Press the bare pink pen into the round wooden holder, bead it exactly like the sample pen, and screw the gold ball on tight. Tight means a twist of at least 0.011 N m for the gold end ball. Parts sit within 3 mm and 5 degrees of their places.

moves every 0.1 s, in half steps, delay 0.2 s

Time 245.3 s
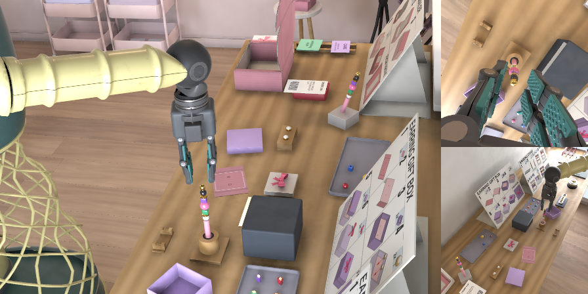C532 R473685518499600500600501501031e369604465

R500520502
R500510502
hold
hold
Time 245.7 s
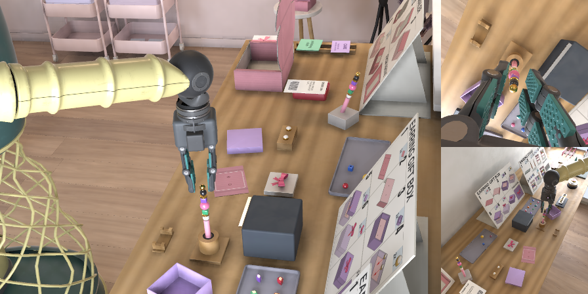C532 R473689518499600500600501500026e370605465

R498498501500482500500
R498500501500460500500
R496500501500442500500
R494498499500428500500
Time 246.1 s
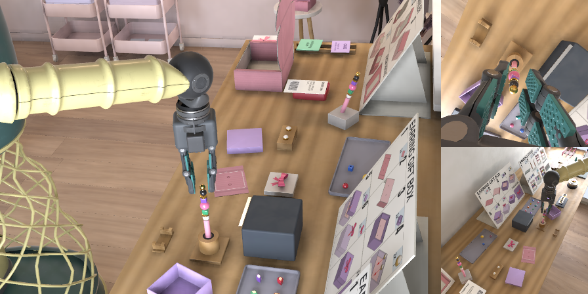C532 R473690518499600500600501506026e370606464

R492498498500416500500
R493500496500410500500
R495500495500408502500
R497500495500408502500e496518493
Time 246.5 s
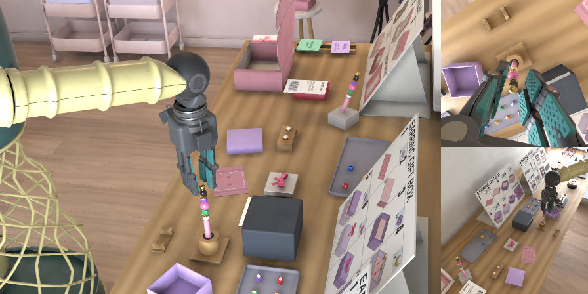C532 R472689517500600500583500556026e368608463

R499500496502414500500
R497500495502422500500
R497500495500436500500
R500500498500454500500
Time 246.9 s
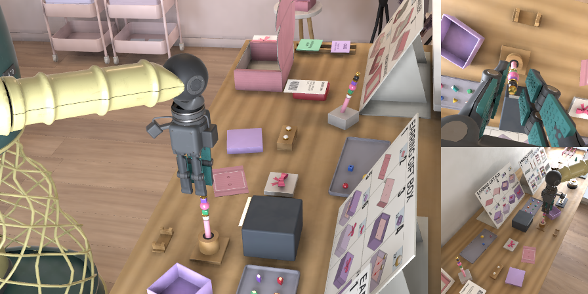C532 R471690516500600500528500596026e367611461

R502498500500476500500
hold
hold
R500498502498500500485
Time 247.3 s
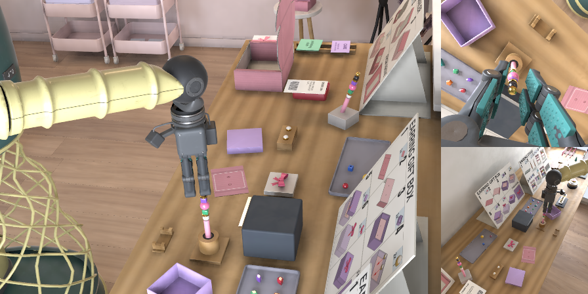C532 R471690515500600500492500600026e367612461

hold
hold
R500500500500500500497
hold
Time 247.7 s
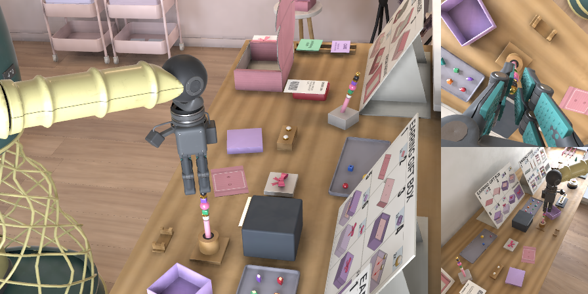C532 R471690515500600500491500600012e367612461

hold
R500500502500502500500
R500500502500508500500
R500500502500514500500
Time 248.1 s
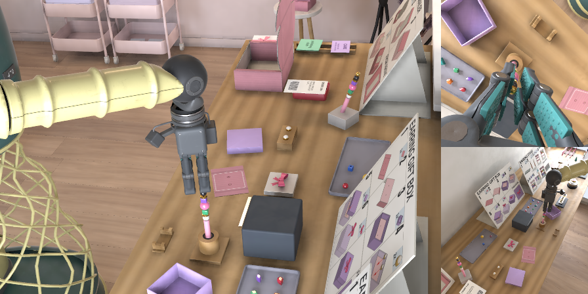C532 R471690515500600500491500600012e367612461

R500500502500522500500
R499500504500530500500
R499500504500534500500
R499500504500536500500
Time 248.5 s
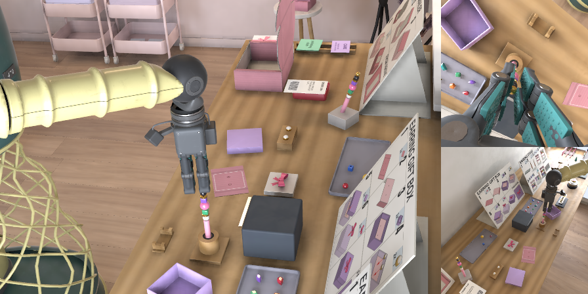C532 R471690516500600500505500600011e367611461

R501500504500536500500
R501500504500536500500
R501500504500536500500
R501500504500536500500
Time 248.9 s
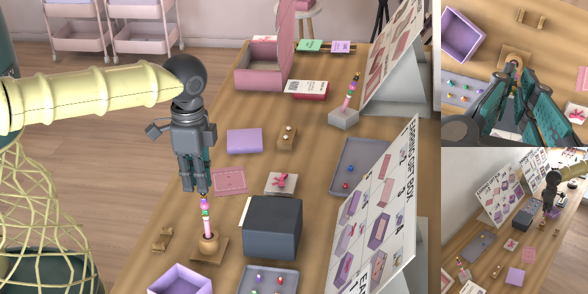C532 R471690516500600500529500596011e367610462

R501500502500536500500
R501500502500536500500e502500500
R501500504500538500500
R501500502500538500500
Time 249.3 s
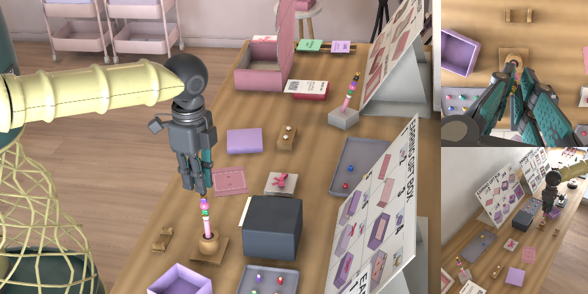C532 R471690517500600500554500584011e368609462

R501500502500536500500
R501500502500536500500
R501500502500536500500
R501500502500536500500
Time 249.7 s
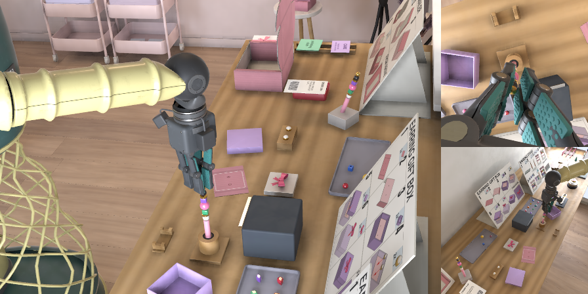C532 R472690517500600500576500565011e368608463

R501500502498536500500
R501500502498536500500
R501500502500536500500
R501500502500536500500
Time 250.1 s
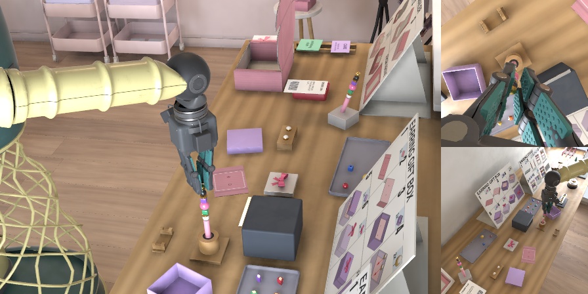C532 R472690518500600500591500541011e369607463

R502500500500534500500
R502500500500532500500e502502500
R501500502500524500500
R500500502500518500500
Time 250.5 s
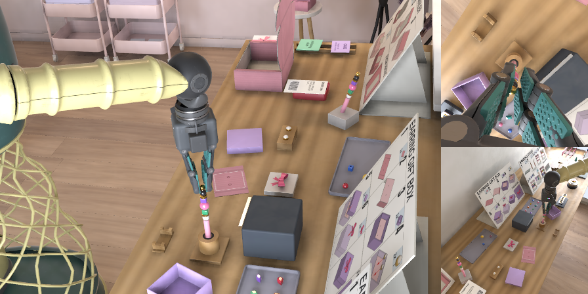C532 R473690518500600500599500515011e370606464

hold
hold
hold
R500500502500500500515
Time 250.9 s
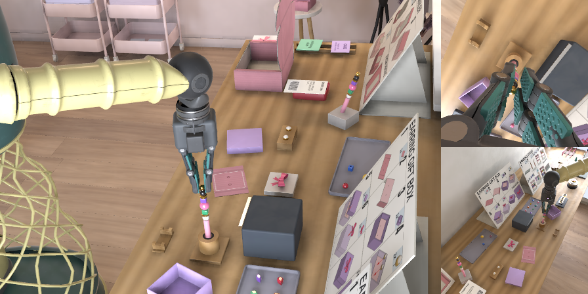C532 R473690518500600500600500501011e370606464

hold
hold
hold
hold
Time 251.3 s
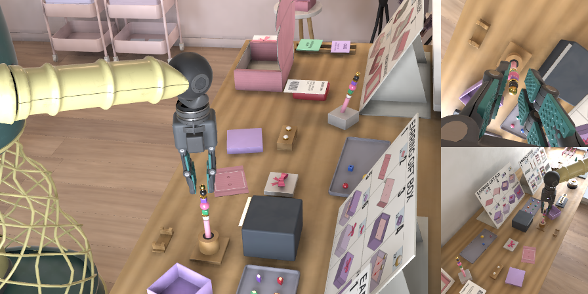C532 R473690518500600500600500500026e370606464

hold
R498498500500482500500
R498498500500462500500
R496498501500442502500
R494500500500426502500
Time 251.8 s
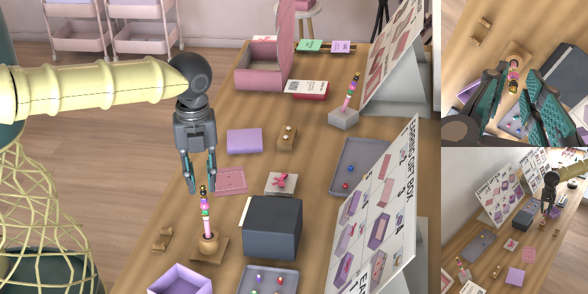C532 R473690518500600500599500515026e370606464

R492500498500416500500
R493500494500410500500
R495498495500408502500
R497500495500408502500
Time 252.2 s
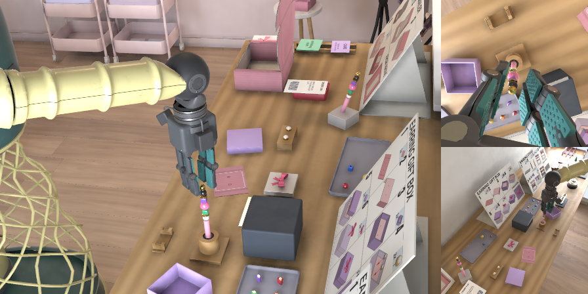C532 R472690517500600500577500563026e369608463

R497500495500414500500e496518493
R497498495500422500500
R497500495500438502500
R501500496500454502500
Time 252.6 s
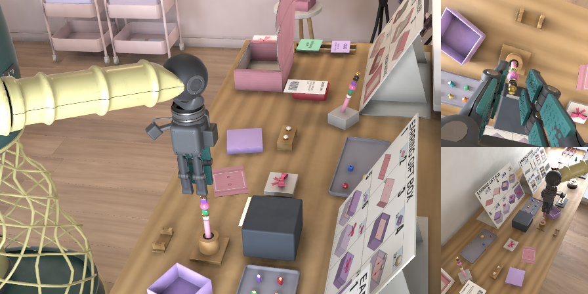C532 R471690516500600500520500598026e367611461

R502498500500474500500
hold
hold
hold
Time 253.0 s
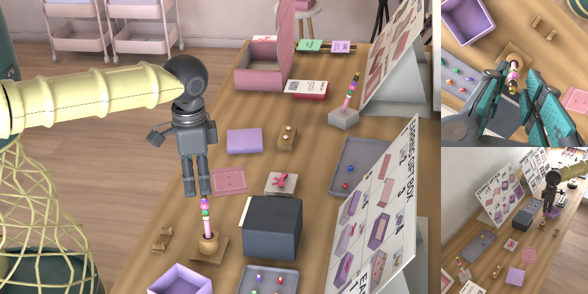C532 R471690515500600500491500600026e367612461

hold
R500500500
hold
hold
hold
R500498502500500500484
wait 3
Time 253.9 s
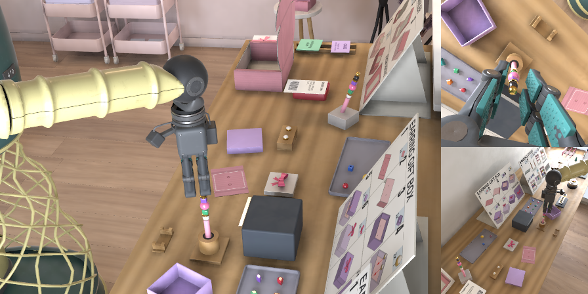C532 R471690515500600500491500600024e367612461

R500500500500504500500
R500500502500510500500
R500500502500518500500
R500500502500526500500
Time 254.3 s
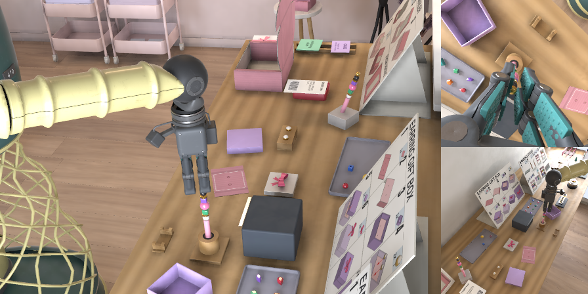C532 R471690515500600500494500600012e367612461

R499500504500532500500
R501500504500536500500
R501500504500536500500
R499500504500536500500
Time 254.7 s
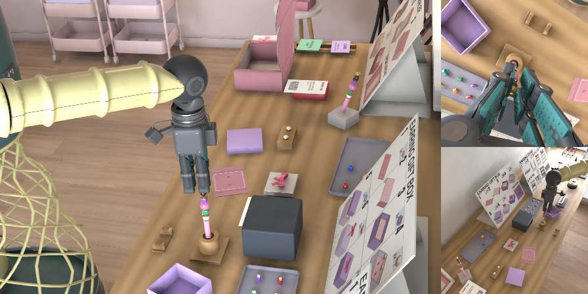C532 R471690516500600500511500599012e367611461

R499500504500536500500
R501500504498536500500
R501500502498536500500
R501500502500538500500
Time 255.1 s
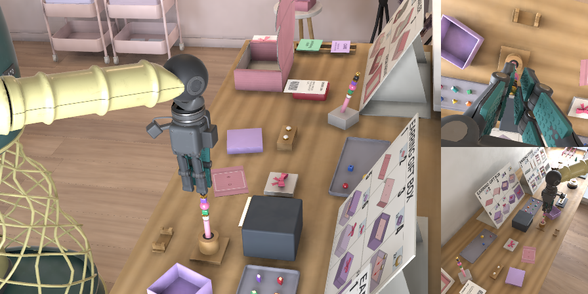C532 R471690516500600500539500592012e367610462

R501500502500538500500e502502500
R501500502500536500500
R501500502500536500500
R501500502500536500500
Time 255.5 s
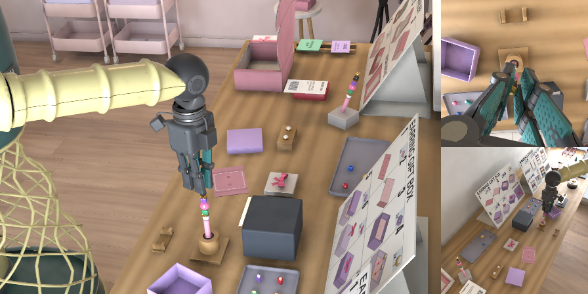C532 R472690517500600500563500577012e368609462

R501500502500536500500
R501500502498536500500
R501500502498536500500
R501500502500536500500
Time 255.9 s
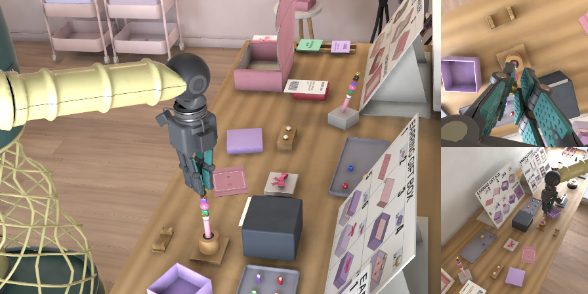C532 R472690517499600500582500557012e369608463

R501500502500536500500
R501500502500538500500
R502500500500536500500
R502500500500532500500
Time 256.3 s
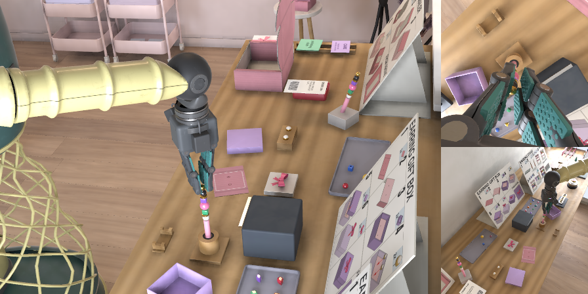C532 R473690518500600500596500528012e370606464

R501500502500528500500
R501498502500522500500
R500498500498514500500
hold
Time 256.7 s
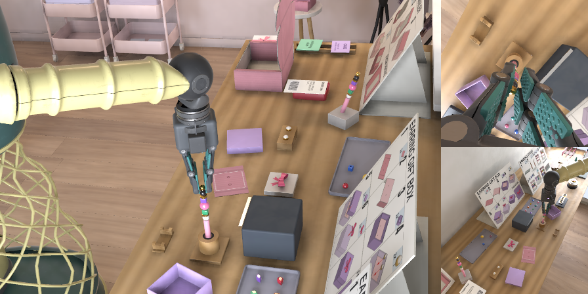C532 R473690518499600500600501505012e370605465

R500498502500500500500
hold
hold
R500500502500500500515
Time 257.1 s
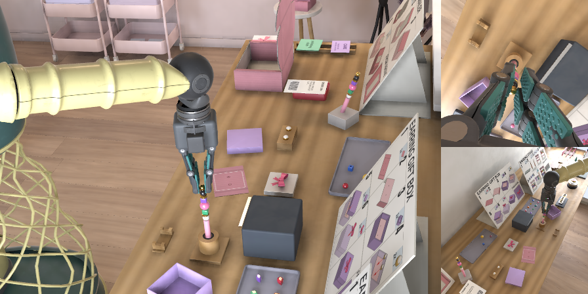C532 R473690518500600500600500500012e370605465

hold
hold
hold
R498498501500490500500
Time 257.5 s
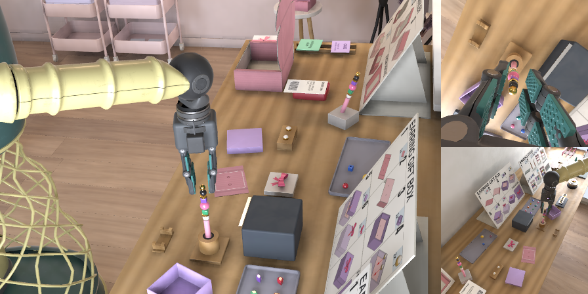C532 R473690518500600500600500500027e370605465

R498496501500472500500
R496498499500454500500
R494498499500436500500e496516493
R494498499500420500500
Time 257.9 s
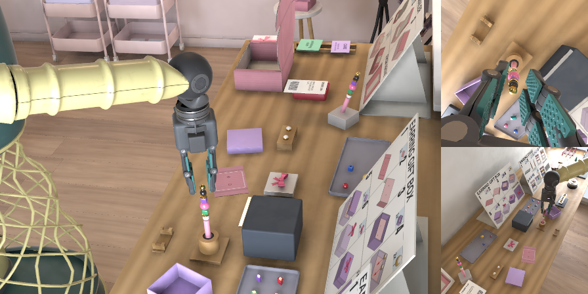C532 R473690518500600500599500515027e370606464

R493500496500412502500
R495500497500408502500
R497500497500408500500
R497500495500412500500
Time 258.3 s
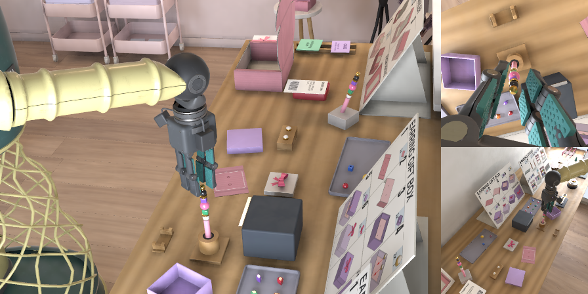C532 R472690517499600500565501576027e368609462

R498498493500416500500
R498498493500428502500
R499500496500444502500
R500500500500466500500
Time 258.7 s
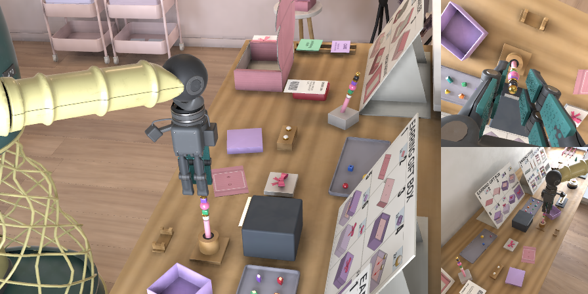C532 R471690516500600500513500599027e367611461

R500500502500486500500
hold
hold
R500498500500500500484
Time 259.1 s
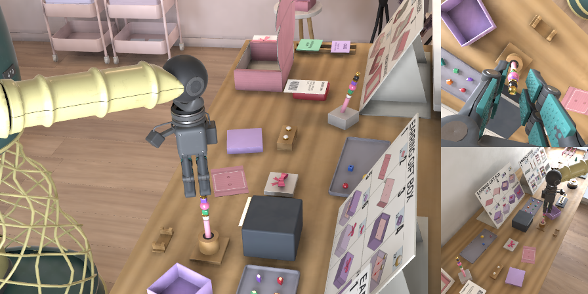C532 R471690515500600500491500600027e367612461

hold
hold
hold
R500500502500502500500
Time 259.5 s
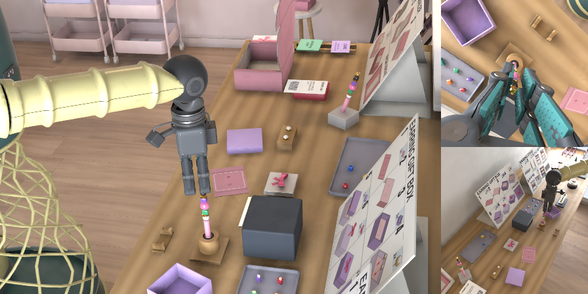C532 R471690515500600500491500600012e367612461

R500500502500508500500
R500500502500514500500
R501500502500522500500e499504498
R501500504500530500500
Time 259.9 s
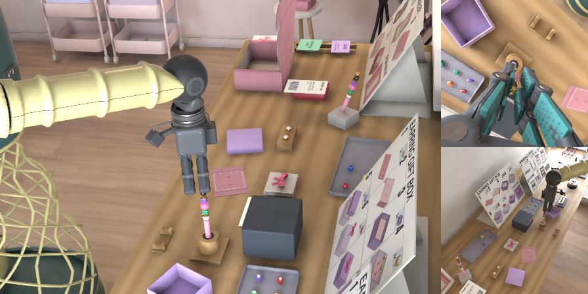C532 R471690515500600500495500600012e367611461

R501500504500534500500
R501500504498536500500
R499500504498536500500
R499500504500536500500
